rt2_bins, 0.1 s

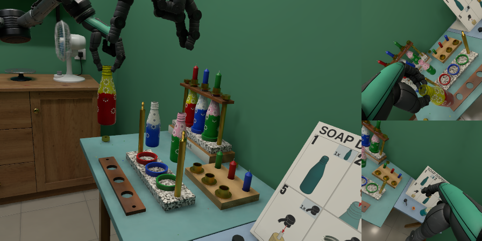R 472 -302 419, 0 1 -100, 100 0 0, 96, tips 15 -12 123, 24 105 124, 6 106 125, -10 40 66, -21 39 59. L 491 96 315, 1 1 -100, -97 25 -1, 20, tips 16 -29 124, 24 -64 125, 7 -63 125, -10 -42 57, -22 -42 51. Base. Camera 315 -714 435, 45 84 -31, 89 -44 9

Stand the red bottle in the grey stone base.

0 128 128 128 128 128 128 0 128 128 128 128 128 128 128 128 128 128 128 128 128 128 128 139 122 137 128 128 128 241 128 128 128 128 128 128 128 128 128 128 128 128 128 128 128 128 128 128
